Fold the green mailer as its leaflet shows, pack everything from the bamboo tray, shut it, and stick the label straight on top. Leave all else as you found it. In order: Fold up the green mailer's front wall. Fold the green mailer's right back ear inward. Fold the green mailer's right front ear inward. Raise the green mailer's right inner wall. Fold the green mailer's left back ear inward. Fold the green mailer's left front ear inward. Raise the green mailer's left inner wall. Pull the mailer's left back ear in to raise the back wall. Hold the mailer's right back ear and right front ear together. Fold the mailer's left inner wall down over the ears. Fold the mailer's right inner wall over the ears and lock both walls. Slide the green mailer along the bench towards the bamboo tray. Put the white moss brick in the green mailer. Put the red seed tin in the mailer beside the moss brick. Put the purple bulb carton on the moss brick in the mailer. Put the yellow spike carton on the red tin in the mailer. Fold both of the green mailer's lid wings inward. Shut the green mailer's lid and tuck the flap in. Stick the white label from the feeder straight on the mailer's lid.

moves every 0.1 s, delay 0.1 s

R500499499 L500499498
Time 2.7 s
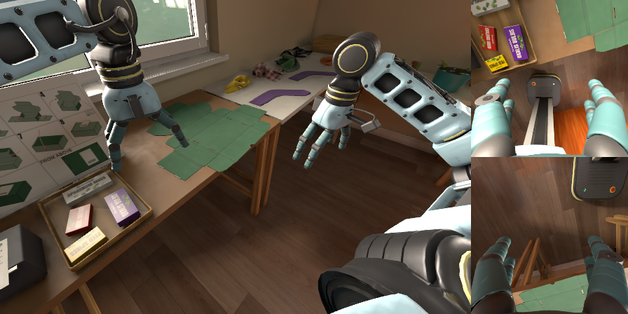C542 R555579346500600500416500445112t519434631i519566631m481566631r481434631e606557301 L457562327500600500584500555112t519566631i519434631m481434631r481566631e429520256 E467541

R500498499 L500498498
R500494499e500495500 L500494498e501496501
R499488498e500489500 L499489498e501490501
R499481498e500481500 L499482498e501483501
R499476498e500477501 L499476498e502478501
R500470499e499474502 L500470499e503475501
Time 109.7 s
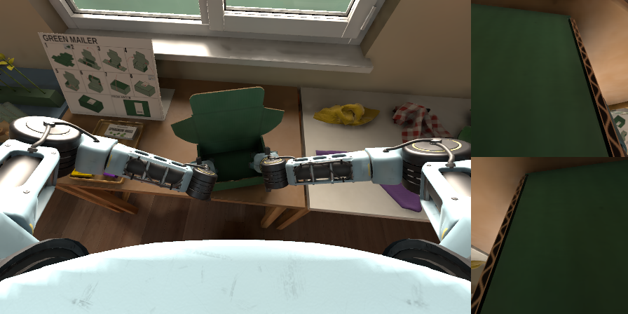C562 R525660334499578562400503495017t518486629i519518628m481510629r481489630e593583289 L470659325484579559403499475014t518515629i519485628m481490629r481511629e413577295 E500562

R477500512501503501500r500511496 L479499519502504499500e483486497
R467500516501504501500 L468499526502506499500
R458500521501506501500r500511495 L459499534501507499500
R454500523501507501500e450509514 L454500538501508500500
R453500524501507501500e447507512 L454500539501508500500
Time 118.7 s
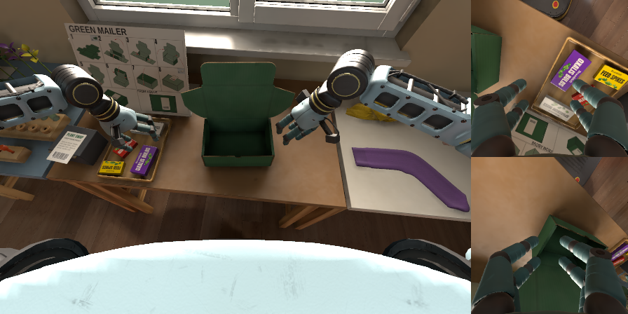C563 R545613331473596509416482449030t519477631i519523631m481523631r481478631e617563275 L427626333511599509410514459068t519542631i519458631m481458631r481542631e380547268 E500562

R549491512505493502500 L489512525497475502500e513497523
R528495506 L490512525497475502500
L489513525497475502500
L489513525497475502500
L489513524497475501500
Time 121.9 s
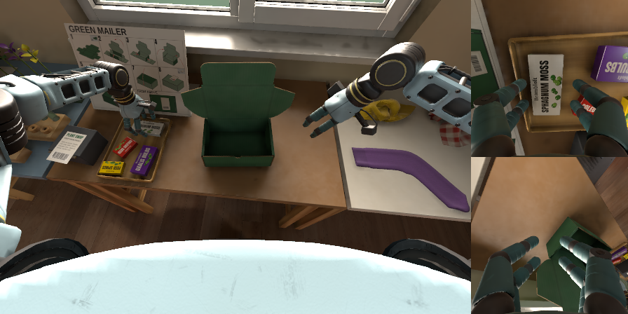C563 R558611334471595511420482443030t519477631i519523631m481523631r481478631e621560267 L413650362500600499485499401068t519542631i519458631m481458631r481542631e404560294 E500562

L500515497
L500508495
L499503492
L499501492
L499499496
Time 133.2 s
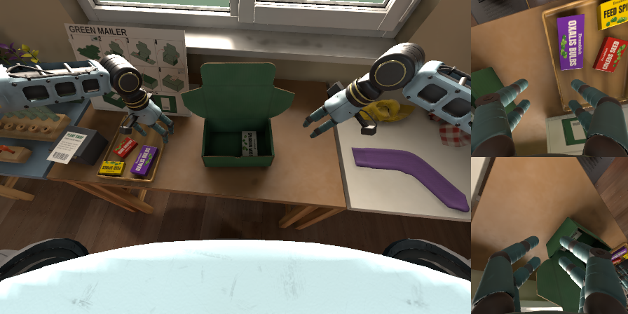C563 R558612334471595511420482443030t519477631i519523631m481523631r481478631e621559267 L430632341501600500407501536063t519540631i519460631m481460631r481540631e389547282 E500562

L429519499500510501500
L429521499500510501500
L433521498500509501500e491508487
L451515498
L473508499501504501500
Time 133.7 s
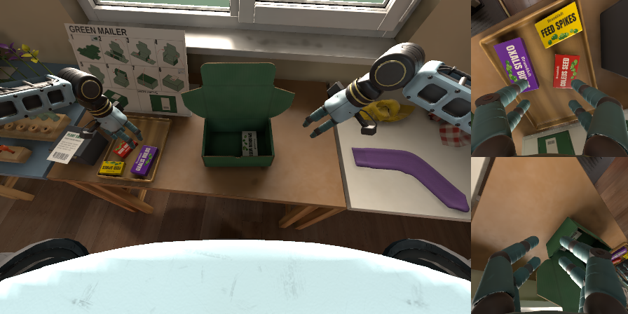C563 R558611334471595511420482443030t519477631i519523631m481523631r481478631e621560268 L402640341500600499412501548063t519540631i519460631m481460631r481540631e384551275 E500562

hold
hold
L501499499500500500500
hold
hold
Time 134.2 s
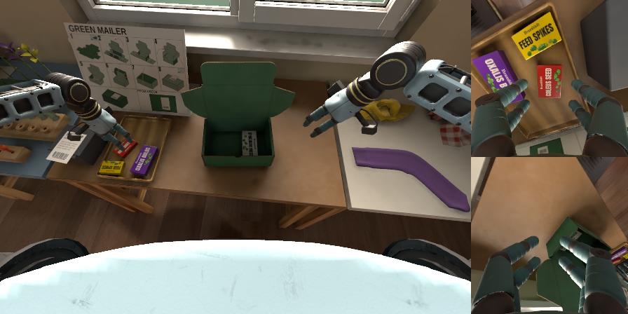C563 R558611334471595511420482443030t519477631i519523631m481523631r481478631e621559268 L398641341500600500414500550063t519540631i519460631m481460631r481540631e383550274 E500562

hold
L501514499
L501527498
L501536498
L500535498
L500524499
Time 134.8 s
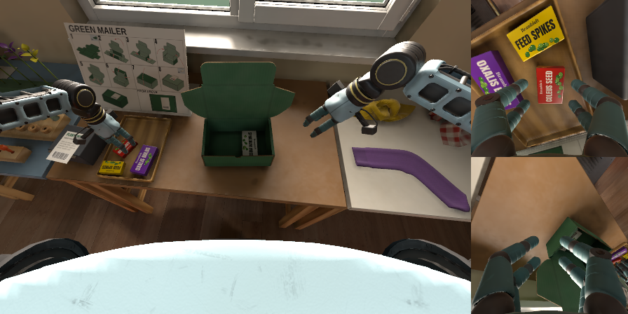C563 R558611334471595511420482443030t519477631i519523631m481523631r481478631e621559268 L398649341500600500414500550063t519540631i519460631m481460631r481540631e386554277 E500562

hold
hold
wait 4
L501500499
hold
hold
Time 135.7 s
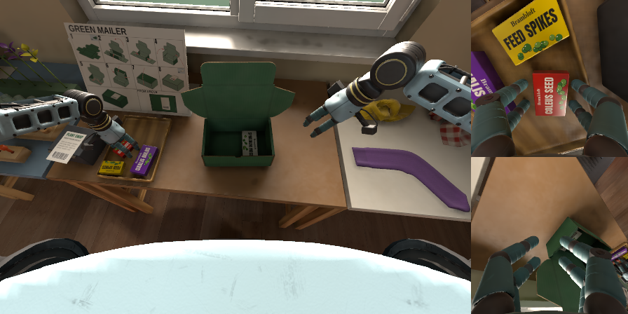C563 R558611334471595511420482443030t519477631i519523631m481523631r481478631e621559268 L398654341500600500414500550063t519540631i519460631m481460631r481540631e387556278 E500562

Lt500495500i500505500m500505500r500495500
hold
Lt500495500i500505500m500505500r500495500
Lt500495500i500505500m500505500r500495500
Lt500495500i500505500m500505500r500495500
Lt500495500i500505500m500505500r500495500
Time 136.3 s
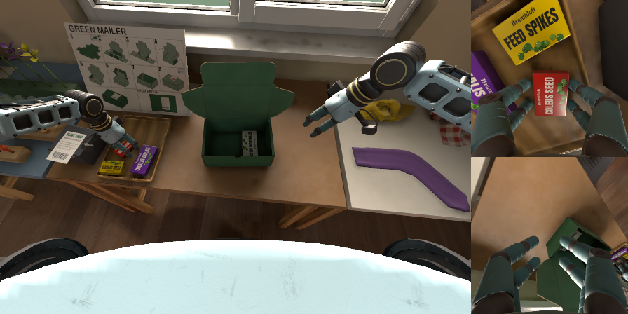C563 R558611334471595511420482443030t519477631i519523631m481523631r481478631e621559268 L398654341500600500414500550051t519533631i519466631m481466631r481534631e387556278 E500562

Lt500495500i500505500m500505500r500495500
Lt500499500i500501500m500501500r500499500
Lt500497499i500507499m500507499r500494499
Lt500493499i500512498m500512498r500488498
Li500513498m500513498
hold
L500499500m500511498
Li500511498
hold
L499499499
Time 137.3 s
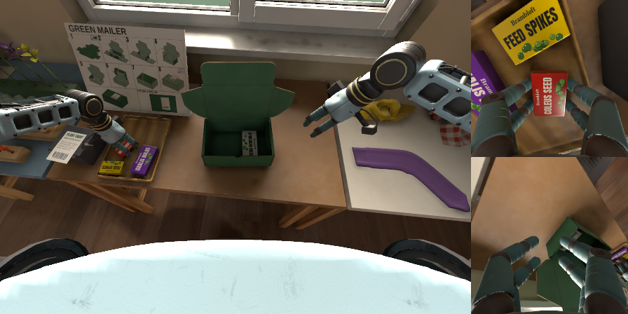C563 R558611334471595511420482443030t519477631i519523631m481523631r481478631e621559268 L398654341500600500414500550046t519530631i519469631m481469631r481531631e387556278 E500562

L499492499
L499481499
L502470499e494486493
L507465499500498500500e495483495
L513464499500496500500e496484496
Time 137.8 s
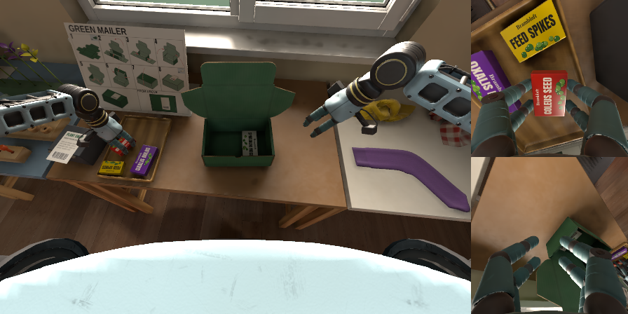C563 R558611334471595511420482443030t519477631i519523631m481523631r481478631e621559268 L398646341500600500413500550046t519530631i519469631m481469631r481531631e385553276 E500562

L521465499500494500500
L530466500500492500500
L539468500500490500500
L548472500500489500500
L556477499500489500500
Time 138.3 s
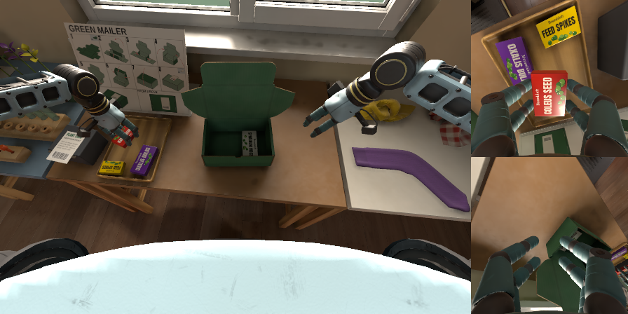C563 R558611334471595511420482443030t519477631i519523631m481523631r481478631e621559268 L411633342500600501408500540046t519530631i519469631m481469631r481531631e385547276 E500562

L561483499499489500500
L566489499500489499500e521493526
L568493499500489499500e527494531
L570497499500489499500e531494532
L570499499500489499500
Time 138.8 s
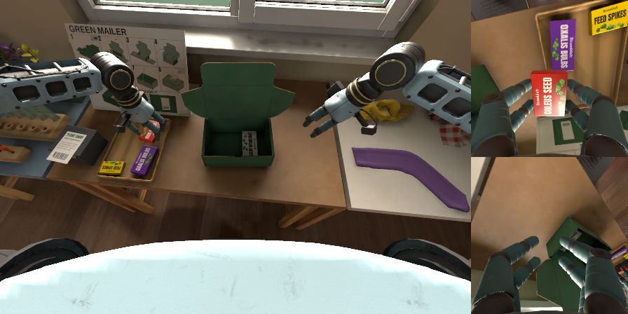C563 R558611334471595511420483443030t519477631i519523631m481523631r481478631e621559268 L437629342500600500403500525046t519530631i519469631m481469631r481531631e393545286 E500562

L570500499500489500500
L570501499500490500500
L570502499500490499500
L569504499500491499500e547506527
L569504499500491499500e551506525
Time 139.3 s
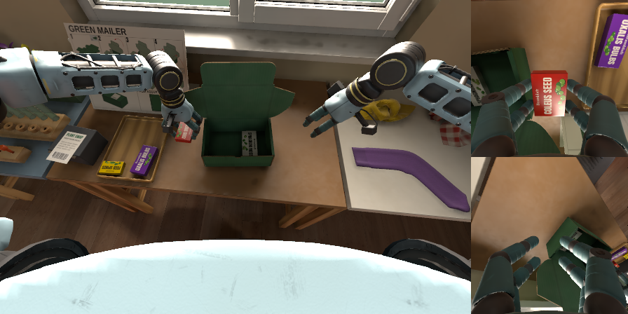C563 R557611334471595511420482443030t519477631i519523631m481523631r481478631e621559267 L468630342499600500400499509046t519530631i519469631m481469631r481531631e409546298 E500562

L569505499500491499500e554507522
L570505499501492499500e555508518
L558504499501493499500e548508513
L537502499
hold
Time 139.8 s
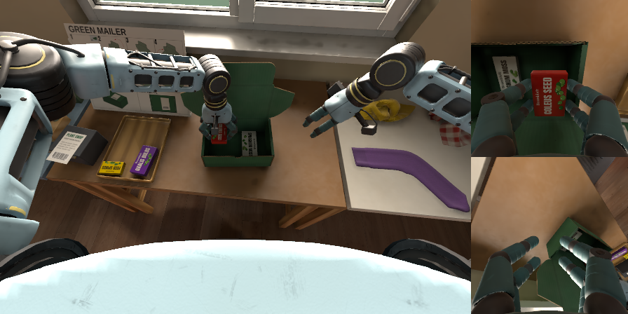C563 R557611334471595511420482443030t519477631i519523631m481523631r481478631e621559267 L490632342499600500400499500046t519530631i519469631m481469631r481531631e429549305 E500562

hold
hold
hold
hold
hold
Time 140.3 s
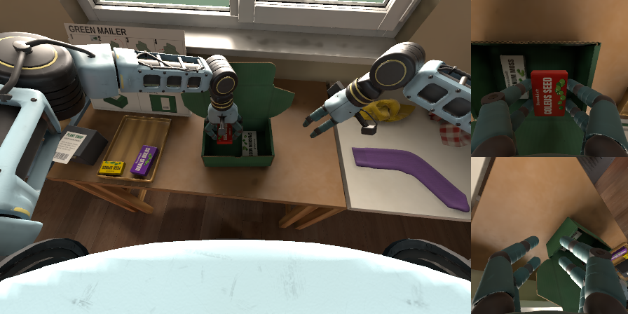C563 R557611334471595511420482443030t519477631i519523631m481523631r481478631e621559267 L491632343500600500400500499046t519530631i519469631m481469631r481531631e430549306 E500562

hold
L498500499
hold
hold
hold
L498517502
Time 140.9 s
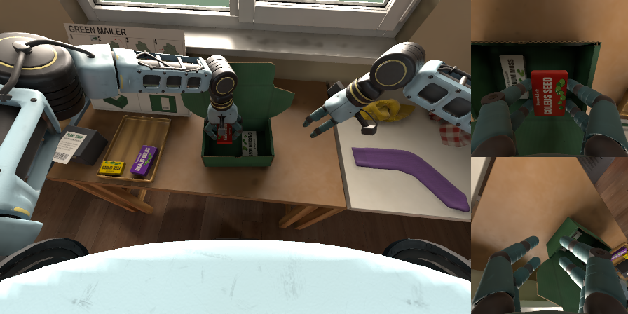C563 R557611334471595511420482443030t519477631i519523631m481523631r481478631e621559267 L491632343500600500400500499046t519530631i519469631m481469631r481531631e430549306 E500562

L498535505
L498551505
L498555504
L498547501
L499534500e512519498
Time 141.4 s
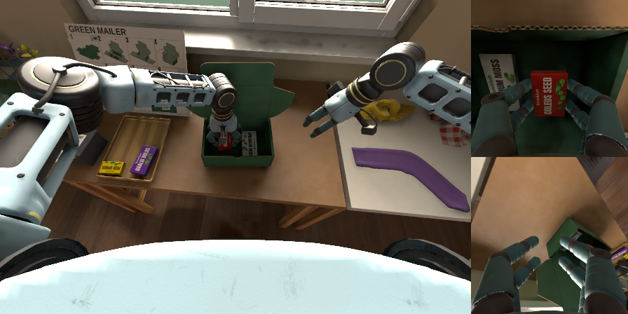C563 R557611334471595511420482443030t519477631i519523631m481523631r481478631e621559267 L490649344500600499400500499046t519530631i519469631m481469631r481531631e434560305 E500562

L499519499
hold
hold
hold
hold
Lt500495499i500508499m500508499r500491499
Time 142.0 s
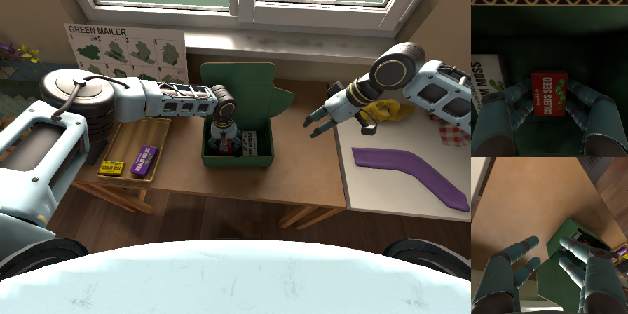C563 R557611334471595511420482443030t519477631i519523631m481523631r481478631e621559267 L490654345500600500400500499047t519531631i519468631m481468631r481532631e436562305 E500562

Lt500498500i500503500m500503500r500497500
Lt500501500i500499500m500499500r500501500
Lt500503500i500497500m500497500r500503500
Lt500505500i500495500m500495500r500505500
Lt500511500i500490500m500490500r500510500
Lt500508500i500492500m500492500r500508500
Li500495500
hold
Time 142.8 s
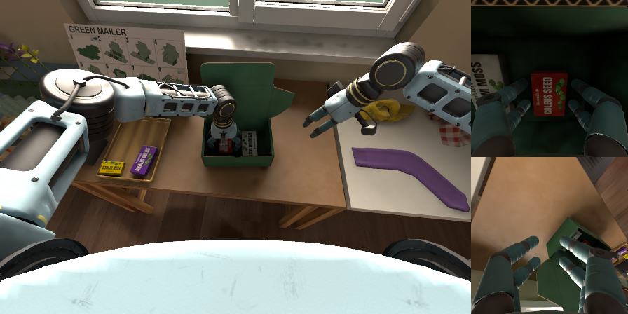C563 R557611334471595511420482443030t519477631i519523631m481523631r481478631e621559267 L490654345500600500400500499066t519541631i519459631m481459631r481541631e436562305 E500562

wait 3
L499496499
L499481498
L499464496
L499455496
L499457495
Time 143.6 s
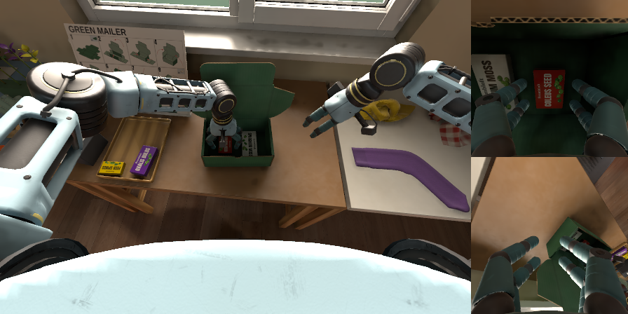C563 R557611334471595511420482443030t519477631i519523631m481523631r481478631e621559267 L490646344500600500400500499066t519541631i519459631m481459631r481541631e433557306 E500562

L499464496e493479501
L498471496
L492477496500501500500
L485481494500502500500
L476482493500503500500
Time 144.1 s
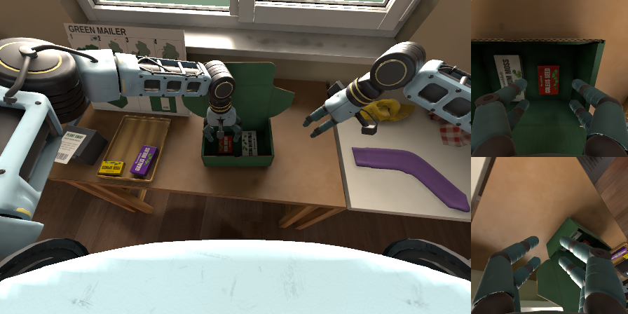C563 R557611334471595511420482443030t519477631i519523631m481523631r481478631e621559267 L488633342500600501400500501066t519541631i519459631m481459631r481541631e428549305 E500562

L468482492499503500500
L458482490499504500500
L449484488499504500500e456485483
L441488487500505500500
L435493486500505500500
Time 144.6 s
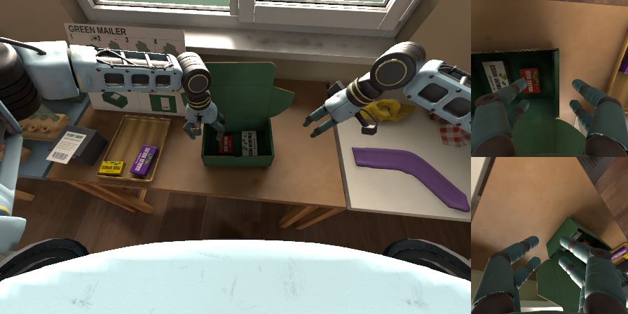C563 R557611334471595511420482443030t519477631i519523631m481523631r481478631e621559267 L472627339500600500400500505066t519541631i519459631m481459631r481541631e412544300 E500562

L431500486500505501500
L429505486499505501500
L429511486499505501500e456503464
L430515486499505501500e461506464
L432519486500505500500e467506465
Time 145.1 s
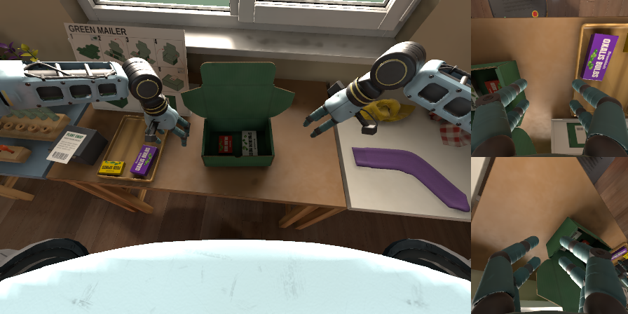C563 R558611334471595511420482443030t519477631i519523631m481523631r481478631e621559267 L445629334500600500401500513066t519541631i519459631m481459631r481541631e392544286 E500562

L433522486500505500500
L434525486500505501500
Re499501502 L438526487500505501500e478516467
L455520490e486514477
L475511494
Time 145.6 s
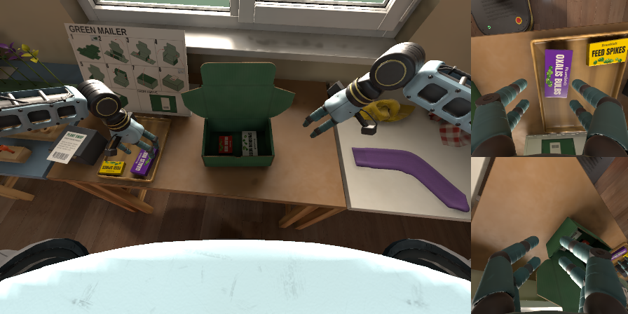C563 R558611334471595511420482443030t519477631i519523631m481523631r481478631e621559268 L420639329501600500402501520066t519541631i519459631m481459631r481541631e382549272 E500562

hold
hold
hold
hold
hold
hold
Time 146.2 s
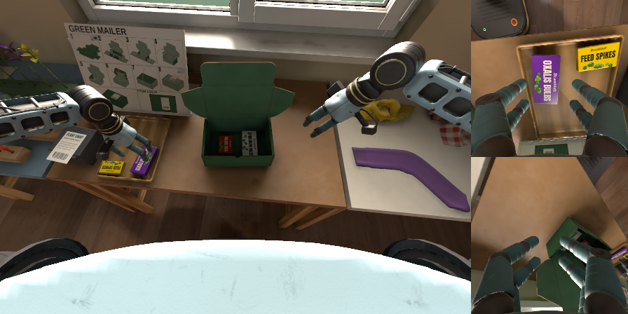C563 R558611334471595511420482443030t519477631i519523631m481523631r481478631e621559268 L417640328500600500402500520066t519541631i519459631m481459631r481541631e381550270 E500562

L501499499
hold
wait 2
L501513498500501500500
L502525498
L502532498
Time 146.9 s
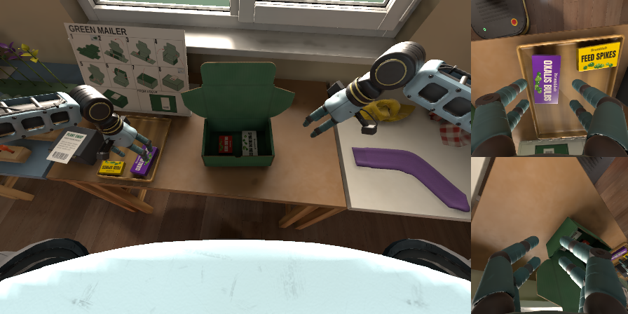C563 R558611334471595511420482443030t519477631i519523631m481523631r481478631e621559268 L418643328500600500402500521066t519541631i519459631m481459631r481541631e382551272 E500562

L501531498
L499523498
L496514499
L493506501
L491503501
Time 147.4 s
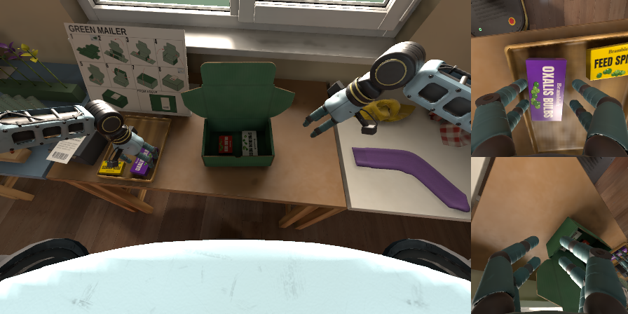C563 R558611334471595511420482443030t519477631i519523631m481523631r481478631e621559268 L417652328500600500402500521066t519541631i519459631m481459631r481541631e383554274 E500562

L495503500
L500504499
L503503498
hold
hold
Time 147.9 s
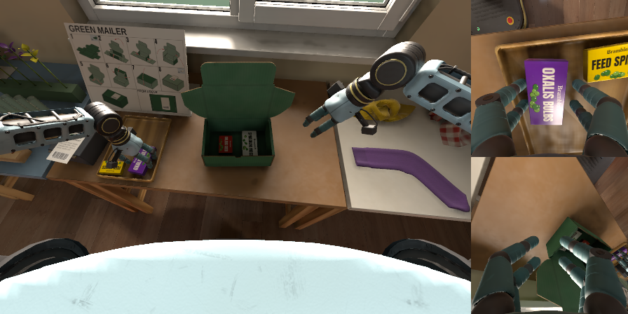C563 R558611334471595511420482443030t519477631i519523631m481523631r481478631e621559268 L416653328500600500402500521066t519541631i519459631m481459631r481541631e384554274 E500562

hold
hold
Lt500495500i500505500m500505500r500495500
hold
Lt500495500
Lt500495500i500505500m500505500r500495500
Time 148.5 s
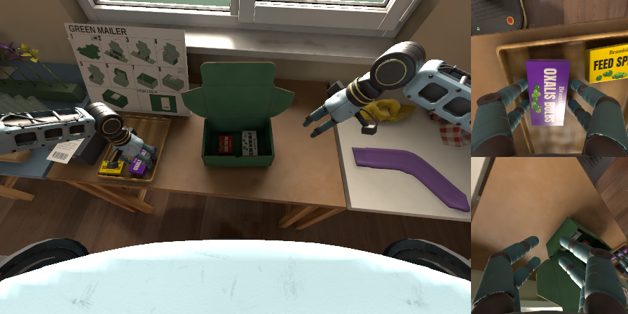C563 R558611334471595511420482443030t519477631i519523631m481523631r481478631e621559268 L416653328500600500402500521058t519537631i519463631m481463631r481537631e384554274 E500562

Lt500495500i500505500m500505500r500495500
Lt500495500i500505500m500505500r500495500
Lt499500500i500501500m500501500r500495500
Lt500498500i500503500m500503500r500497500
Lt500495500i500509499m500509499r500492499
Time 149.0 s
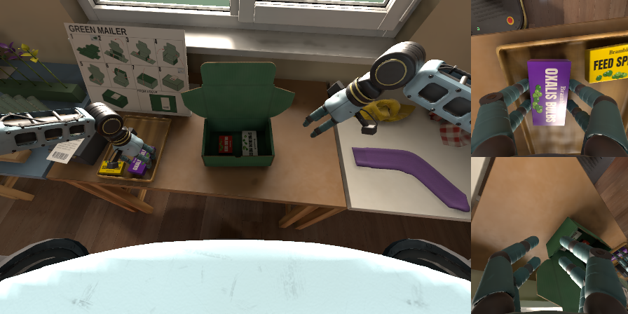C563 R558611334471595511420482443030t519477631i519523631m481523631r481478631e621559268 L416653328500600500402500521053t518534631i519465631m481465631r481533631e384554274 E500562

Lt500491499i500514498m500514498r500488498
hold
Li500512498m500512498
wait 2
L500493499
L500480500
L503469500
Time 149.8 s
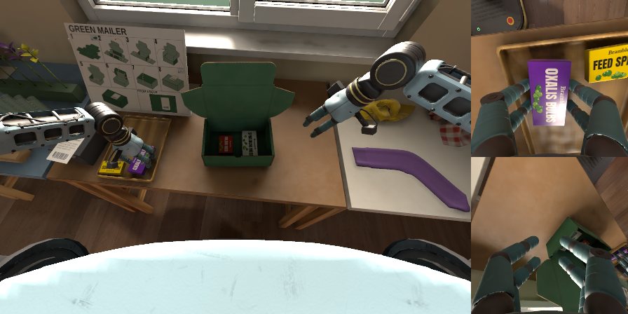C563 R558611334471595511420482443030t519477631i519523631m481523631r481478631e621559268 L416650328500600500402500521050t518532631i519467631m481467631r481533631e383554273 E500562

L507464500500499500500
L515463501
L523464502500497500500e502488506
L533466504499497500500e508486513
L542469506500496500500
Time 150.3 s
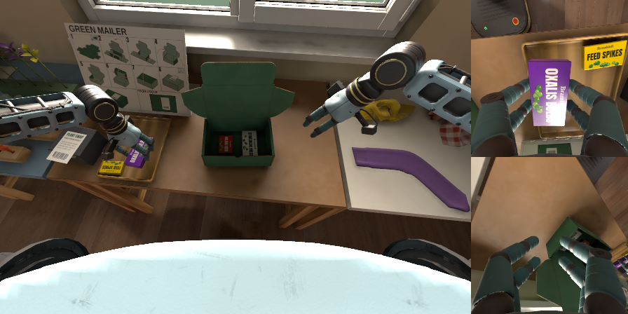C563 R558611334471595511420482443030t519477631i519523631m481523631r481478631e621559268 L424636330500600500402500518050t518532631i519467631m481467631r481533631e383549273 E500562

L551474507500496500500
L559478507500495500500
L565484508500495500500
L569489508500496499500e537496540
L571494508500496499500e545498542
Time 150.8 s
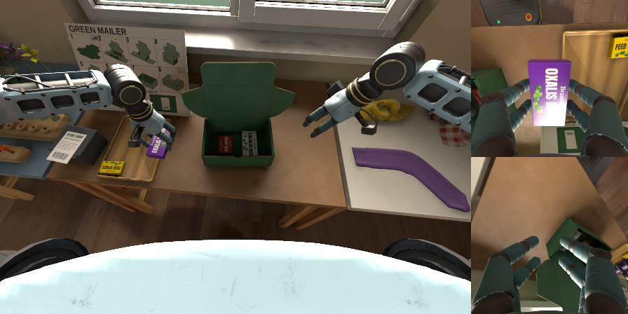C563 R558611334471595511420483443030t519477631i519523631m481523631r481478631e621559268 L446629333499600500401499512050t518532631i519467631m481467631r481533631e392547286 E500562

L571497509500496499500e549501540
L572500509500496499500e551503536
L572501509500496499500e555506533
L572502509501496499500e558508529
L572502509501496499500e561509525
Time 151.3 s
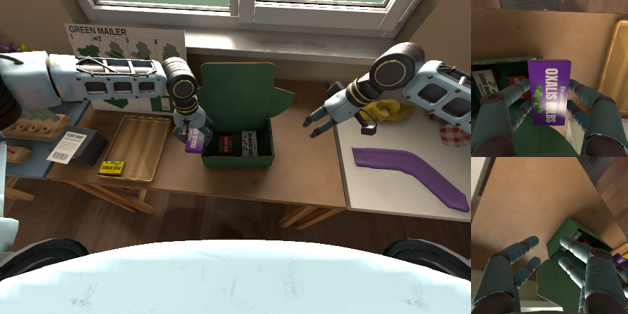C563 R557612334471595511420483443030t519477631i519523631m481523631r481478631e621559267 L478630337499600499400499506050t518532631i519467631m481467631r481533631e413548301 E500562

L571503509501496499500e562510519
L571503509501496499500e566512515
L571504509e567514509
L571505509501497499500e570514503
L559504507
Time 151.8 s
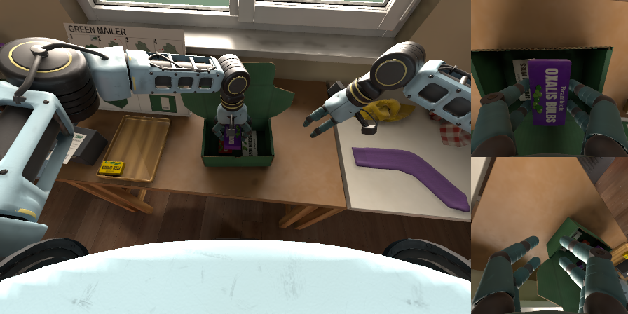C563 R557611334471595511420482443030t519477631i519523631m481523631r481478631e621559267 L504631341499600499400499501050t518532631i519467631m481467631r481533631e440552307 E500562

L537502504501498499500
hold
hold
hold
hold
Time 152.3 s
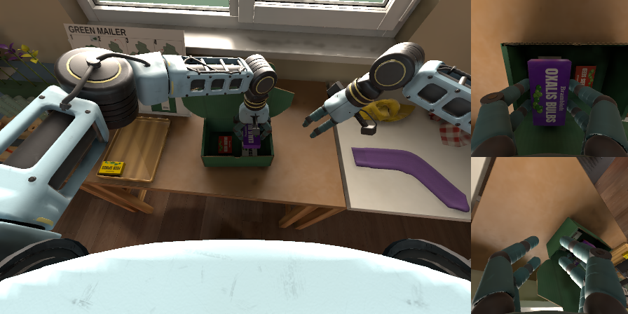C563 R557611334471595511420482443030t519477631i519523631m481523631r481478631e621559267 L513632343500600500400500499050t518532631i519467631m481467631r481533631e449554306 E500562

hold
hold
hold
L498500500
hold
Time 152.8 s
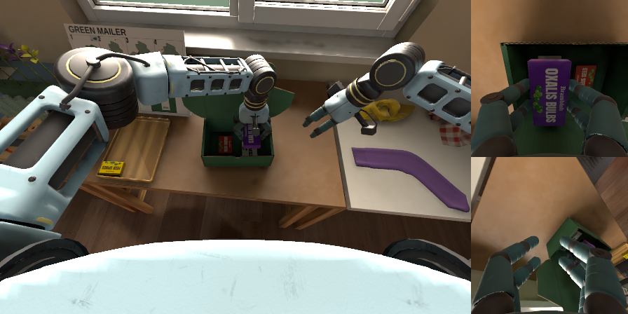C563 R557611334471595511420482443030t519477631i519523631m481523631r481478631e621559267 L513632343500600500400500499050t518532631i519467631m481467631r481533631e449554306 E500562

hold
hold
hold
L498514501
L498530504
L498541505
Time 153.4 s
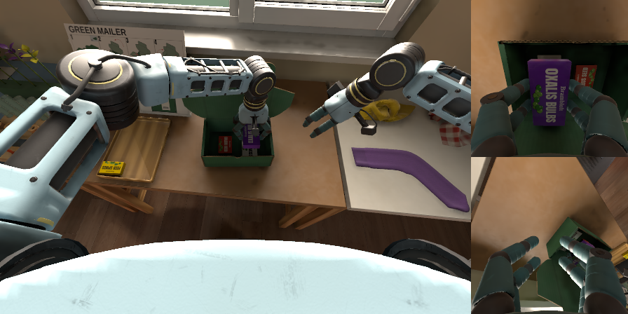C563 R557611334471595511420482443030t519477631i519523631m481523631r481478631e621559268 L513637344500600500400500499050t518532631i519467631m481467631r481533631e450557306 E500562

L499542504
L499535502
L499526500
L499515499
hold
